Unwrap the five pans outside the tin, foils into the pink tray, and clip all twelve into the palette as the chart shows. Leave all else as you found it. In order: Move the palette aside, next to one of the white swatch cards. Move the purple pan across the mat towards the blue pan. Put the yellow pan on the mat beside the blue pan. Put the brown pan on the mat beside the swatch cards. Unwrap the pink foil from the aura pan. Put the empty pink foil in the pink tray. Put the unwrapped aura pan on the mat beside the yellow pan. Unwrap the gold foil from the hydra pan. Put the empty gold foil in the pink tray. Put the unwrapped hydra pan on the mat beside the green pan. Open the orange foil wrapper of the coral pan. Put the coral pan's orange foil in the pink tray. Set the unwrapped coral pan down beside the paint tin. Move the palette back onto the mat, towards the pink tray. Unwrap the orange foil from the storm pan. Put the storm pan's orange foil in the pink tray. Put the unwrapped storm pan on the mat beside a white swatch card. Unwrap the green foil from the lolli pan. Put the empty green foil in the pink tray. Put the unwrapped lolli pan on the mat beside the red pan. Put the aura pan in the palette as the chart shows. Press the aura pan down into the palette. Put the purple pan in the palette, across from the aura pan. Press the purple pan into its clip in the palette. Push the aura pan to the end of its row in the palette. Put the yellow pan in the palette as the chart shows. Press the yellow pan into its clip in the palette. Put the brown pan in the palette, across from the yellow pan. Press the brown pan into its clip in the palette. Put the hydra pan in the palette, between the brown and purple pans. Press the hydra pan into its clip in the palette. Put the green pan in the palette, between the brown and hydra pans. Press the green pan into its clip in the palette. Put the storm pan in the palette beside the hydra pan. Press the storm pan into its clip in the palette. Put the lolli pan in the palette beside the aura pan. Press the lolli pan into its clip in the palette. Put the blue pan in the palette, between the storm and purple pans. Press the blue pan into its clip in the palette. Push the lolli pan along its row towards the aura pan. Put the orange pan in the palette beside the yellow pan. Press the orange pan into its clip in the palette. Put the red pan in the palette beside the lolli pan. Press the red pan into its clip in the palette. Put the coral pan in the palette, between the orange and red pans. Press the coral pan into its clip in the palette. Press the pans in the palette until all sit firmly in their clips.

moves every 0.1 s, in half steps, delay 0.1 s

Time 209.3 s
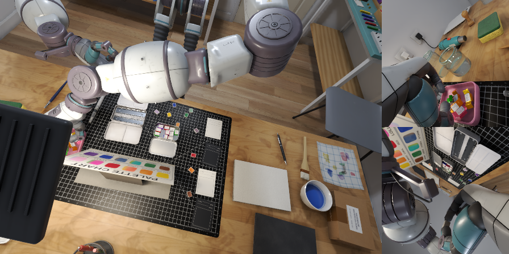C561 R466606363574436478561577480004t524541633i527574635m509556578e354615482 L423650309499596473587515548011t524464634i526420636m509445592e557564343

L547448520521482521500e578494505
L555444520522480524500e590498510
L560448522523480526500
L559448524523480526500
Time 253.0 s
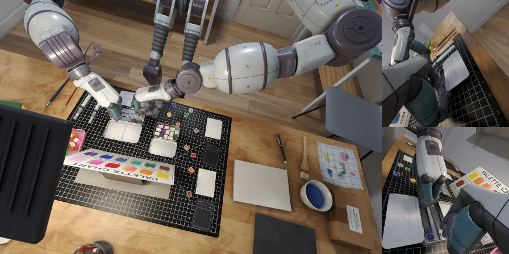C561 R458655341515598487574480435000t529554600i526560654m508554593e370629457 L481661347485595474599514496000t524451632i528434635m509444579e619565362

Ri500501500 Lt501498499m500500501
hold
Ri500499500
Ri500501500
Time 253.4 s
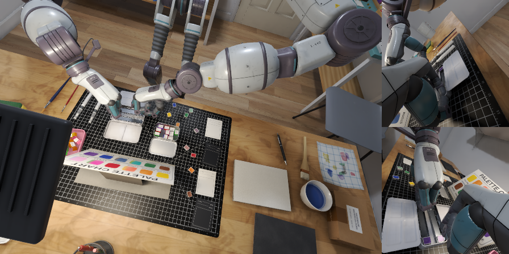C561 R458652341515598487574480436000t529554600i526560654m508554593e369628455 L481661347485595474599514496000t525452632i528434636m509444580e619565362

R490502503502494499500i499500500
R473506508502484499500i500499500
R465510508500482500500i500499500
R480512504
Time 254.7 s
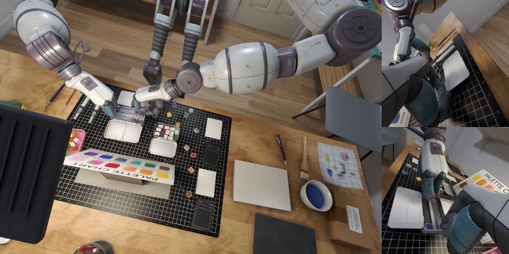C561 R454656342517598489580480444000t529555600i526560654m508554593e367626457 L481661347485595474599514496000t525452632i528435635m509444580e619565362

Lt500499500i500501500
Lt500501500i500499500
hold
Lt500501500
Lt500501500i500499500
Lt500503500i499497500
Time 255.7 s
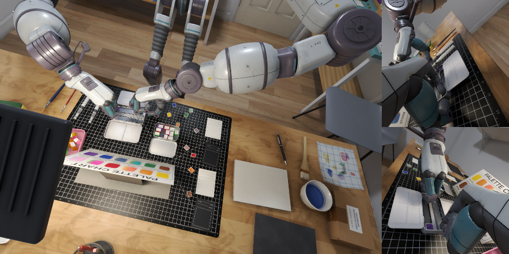C561 R454656342517598489580480444000t529555600i526560654m508554593e367626457 L481661347485595474599514496006t524461633i526423635m509446585e619565362

Lt500500501m500500506
L499498498i500501500
R500490500 L500484500
R496472502 L504468503e505468497
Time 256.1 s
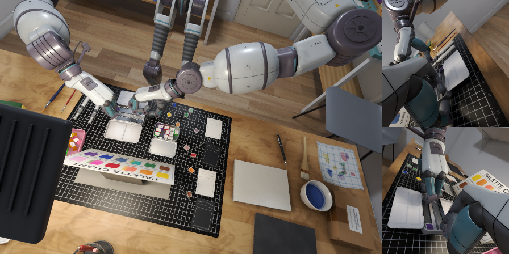C561 R454656342517598489580480443000t529555600i526560654m508554593e367626457 L481660347485595474599514496008t524462633i526422636m509446592e619565362

R482460512500494500500 L514458501504496500500m500500501e512456500
R463464525500488500500 L525462500511492499500e520458507
R460476527500488500500 L538472495518484499500e527464515
R467486523500492500500 L546482493524478498500
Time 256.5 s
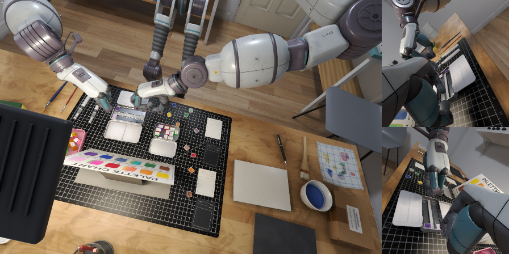C561 R449649345517598490583480448000t529555600i526560654m508554593e363622458 L485653347487596477599514500007t524462634i526422635m509446593e622559363

R482496512 L552488492526474497500
R493498504502498499500 L553490489526474497500
L552490490524476498500
L550490491524476498500
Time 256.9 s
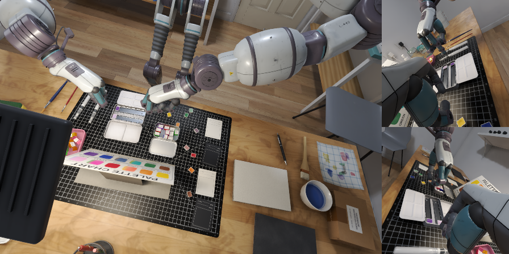C561 R446648348518598491584480450000t529555600i526560654m508554593e360619461 L496650346491599493597511520007t524462634i526422635m509446593e629552367

L544490492521478497500
L537494493519482497500e517478514
L528496493514488497500
L519496497510492497500
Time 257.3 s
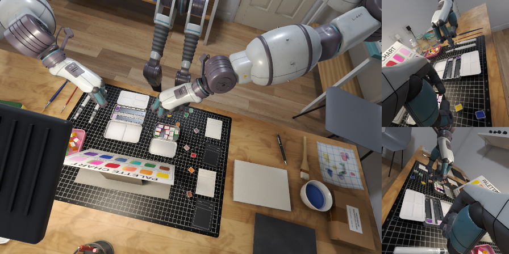C561 R446648348518598491584480450000t529555600i526560654m508554593e360619461 L504649345492600506594505535007t524462634i526422635m509446593e634548372

L511498499504494500500
hold
L502502499500500500500
hold
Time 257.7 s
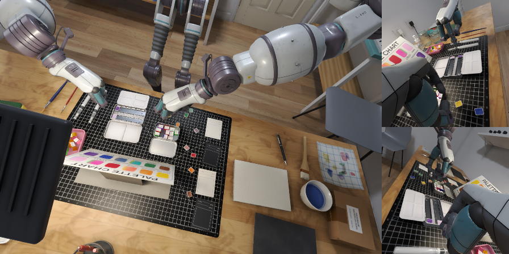C561 R446648348518598491584480450000t529555600i526560654m508554593e360619461 L506648345492599509592504538007t524462634i526422635m509446593e636547373

hold
L497516506
L496534514
L495550516501500497500
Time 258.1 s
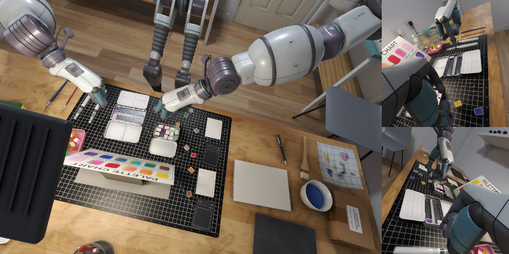C561 R445648348518598491584480450000t529555600i526560654m508554593e360619460 L506651346493599509592503538007t524462634i526422635m509446593e636548373

L493552513
L493546508
L497534506e493518495
L499518503
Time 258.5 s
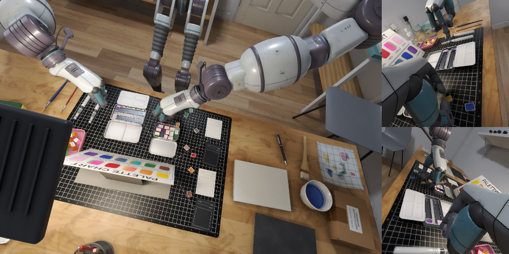C561 R445648348518598491584480450000t529555600i526560654m508554593e360619460 L505660348494599509592502538007t524462634i526422635m509446593e633554371

hold
hold
hold
Lt500497500i500504500
Lt500495500i501505500
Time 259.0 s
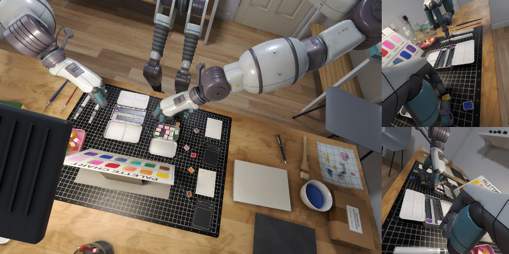C561 R445648348518598491584480450000t529555600i526560654m508554593e360619460 L505662348494599509592502538007t524462634i526422635m509446593e633555371

Li501505500
Lt500496500i501505500
Lt500497500i500505500
Lt500501499i500501499
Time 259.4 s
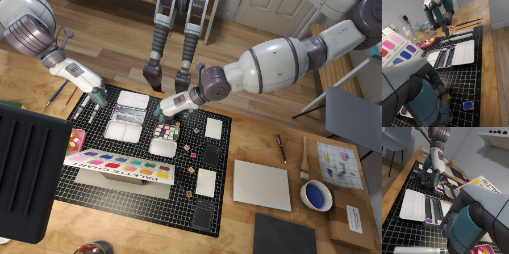C561 R445648348518598491584480450000t529555600i526560654m508554593e360619461 L505662348494599509592502538000t524457634i527428636m509446593e633555371

Lt500499498i500502498m500500498
Lt501498498i501502498m500501496
R494502501500496500500 L500490500497502499500t501496499i501503499
R483502502498492501500 L500472500495504498500i501504499m500500496
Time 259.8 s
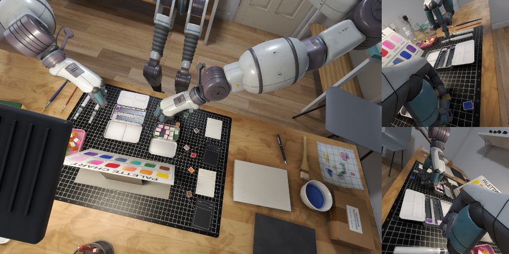C561 R445648348518598491584480450000t529555600i526560654m508554593e360619461 L505662348494599509592502538000t524458633i527429635m509446590e633555371

R476500502498490501500 L493458499489510497500m500500496
R476500502500490500500 L483454498485514494500t500496498m500500496
R482500501500492500500 L467464493480520493500t500495498i500504498m500500496
R491500500 L448482485476522493500m500500496e454488462
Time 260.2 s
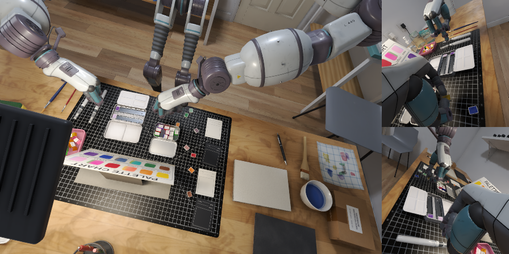C561 R441648348518598492588480456000t529555600i526560654m508554593e358618461 L503653347497600501595503531000t524457633i528429636m509446585e633552371

L437496482473524492500e441502455
L435502481473524492500m500500496e439508456
L437502482471526493500e442510461
L438500484472524495500e444508465
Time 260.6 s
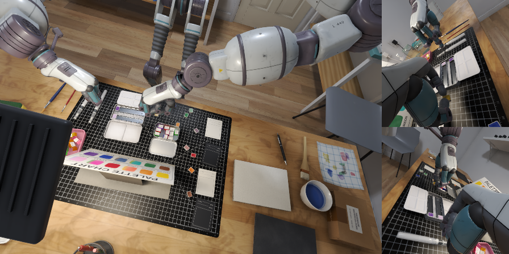C561 R440648348518598492588480457000t529555600i526560654m508554593e358617461 L490652343500598482599502513000t524457634i527429636m509446581e622551362

L446500484475522496500m500498499
L451500486479520495500
L462500489482516496500
L473500492487510498500
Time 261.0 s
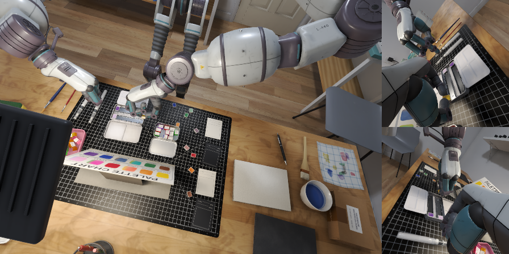C561 R441648348518598492588480457000t529555600i526560654m508554593e358617461 L479652339500594466600499497000t524457634i527429636m509444579e611552356

R500500500 L485500494490506499500
L494500497
hold
hold
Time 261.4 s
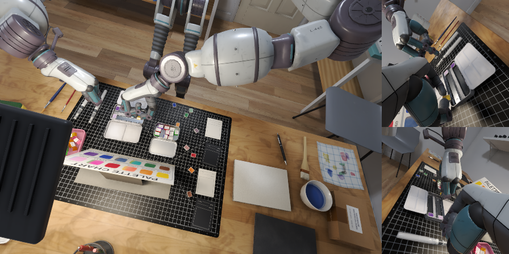C561 R440648348518598492588480457000t529555600i526560654m508554593e358617461 L477652338499592460600498494000t524457634i527429636m509444579e607553354

hold
L500512500
L500526500
L500530500502502499500
L500524500
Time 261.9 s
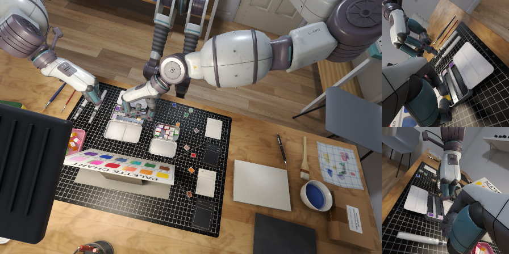C561 R440648348518598492588480457000t529555600i526560654m508554593e358617461 L476655338499592461600498494000t524457634i527429636m509444579e607555354

hold
L501506502
hold
hold
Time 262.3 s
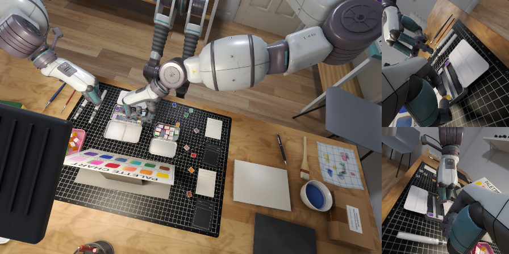C561 R440648348518598492588480457000t529555600i526560654m508554593e358617461 L477658338499592461600498493000t524457633i527429636m509444579e606557354

Lt501497498
Lt500499500i500501500
Lt500501500i500499500
hold
Lt500502500i500498500
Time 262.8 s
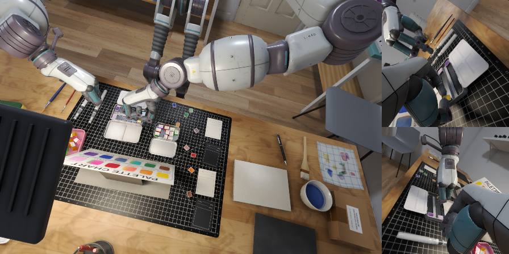C561 R440648348518598492588480457000t529555600i526560654m508554593e358617461 L477658338499592461600498493000t524457633i527429636m509444579e606557354

hold
Lt500504500i499497500
Lt500507501i499494500m500501504
Lt500508501m500501508
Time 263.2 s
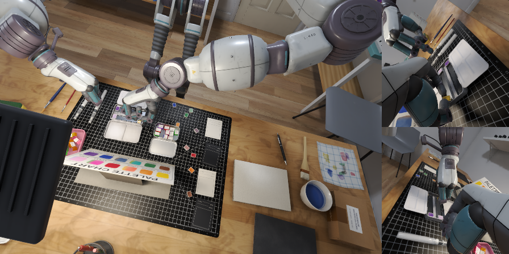C561 R440648348518598492588480457000t529555600i526560654m508554593e358617461 L477658338499592461600498493003t524459633i527426636m509444579e606557354

Lt501506500m500502509
L500498500t501504500m500500508
L501482497t501499500m500500506
R502500499 L508466493501498502500t500497500e510468501
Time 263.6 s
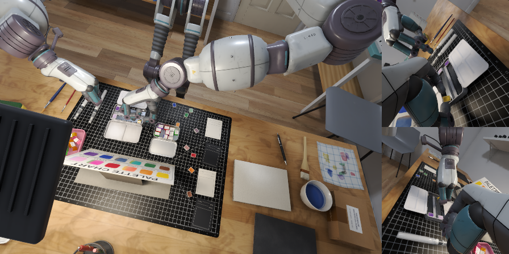C561 R440648348518598492588480457000t529555600i526560654m508554593e358617461 L477658338499592461600498493012t524467633i526421636m509446589e606557354

R520500496 L533466482503496501500t500496500
R541502491 L560478467503494501500
R566502482 L581488453505492502500
R583502477 L592494447505490502500
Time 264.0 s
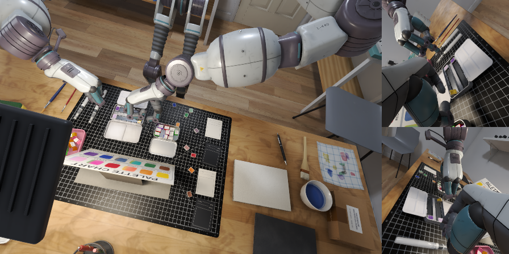C561 R444648347519598492588480457000t529555600i526560654m508554593e360619459 L482652335500593462600498495009t524463633i526421636m509446592e612550356

R599502473 L595492445505490502500e556452535
R604504473 L594494443507490501500e544448530
R593508474 L591494436507490501500e546472534
R577514478500502500500 L587500429507486501500e547504536
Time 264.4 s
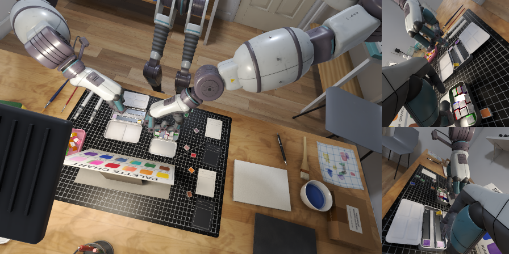C561 R463649342518598492588480457000t529555600i526560654m508554593e370625447 L502651324501594466600500502009t524463633i526421636m509446592e624542363

R555516483 L581500423508484502500e547518536
R536520491 L578504423508484502500e529510523
R516512496 L577504421508484502500e521504518
L575500417508484502500e513500511
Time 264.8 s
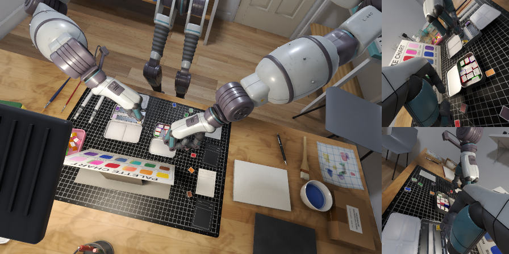C561 R476652339518598492588481456000t529555600i526560654m508554593e378630441 L519651309503596472599501512009t524463633i526421636m509446592e632543370

R501502502 L577504421510484501500
L568502417508484502500
L530494413509482504500
L485492415510480506500e454508462
